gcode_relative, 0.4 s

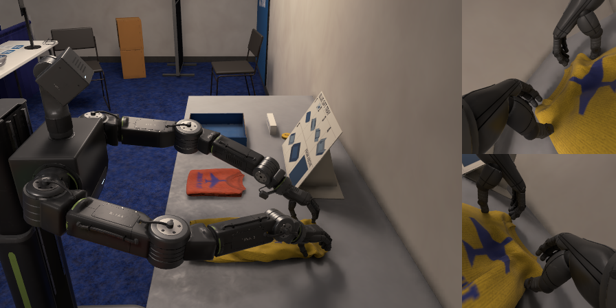R 757 -114 26, 26 11 -96, 87 40 28, 44, tips 12 10 105, 18 68 105, 3 66 105, -11 67 102, -23 67 92. L 758 25 27, 25 -12 -96, -87 41 -28, 43, tips 13 -11 104, 18 -68 105, 3 -65 105, -11 -65 103, -24 -68 92. Base. Camera 482 -1013 808, 3 89 -46, 100 -3 1

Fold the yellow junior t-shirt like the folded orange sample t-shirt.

T1 G91 G1 X6.5 Y0.1 Z5.1 A-0.6 B1.0 C0.2 S44.4
T1 M100 (thumb) 0.6 1.5 -0.6
T1 M100 (index) 0.0 -2.2 -0.2
T2 G91 G1 X7.3 Y-1.0 Z5.0 A0.2 B0.7 C-0.1 S44.0
T2 M100 (thumb) 0.1 -1.4 0.2
T2 M100 (index) -0.3 1.7 0.3
